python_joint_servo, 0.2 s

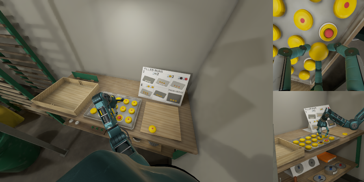R joints -80 35 87 -31 -95 -139, 222 491 877, 1 0 -100, -88 -48 -1, 51, tips 0 -32 152, 30 17 152, -30 18 152. Torso joints 620. Base. Head 47 45. Camera 85 60 1518, 48 52 -71, 74 -68 0
arm.servo_j([-1.402, 0.614, 1.527, -0.539, -1.650, -2.422])
arm.gripper.move(0.051)
arm.move_thumb(0.000, -0.032, 0.152)
arm.move_index(0.030, 0.017, 0.152)
arm.move_middle(-0.030, 0.018, 0.152)
torso.move(0.620)
base.move(0.000, 0.000, 0.000)
head.move(0.828, 0.787)

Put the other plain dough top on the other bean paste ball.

arm.servo_j([-1.444, 0.622, 1.464, -0.527, -1.597, -2.394])
arm.gripper.move(0.037)
arm.move_thumb(0.000, -0.030, 0.152)
arm.move_index(0.027, 0.016, 0.151)
arm.move_middle(-0.027, 0.016, 0.151)
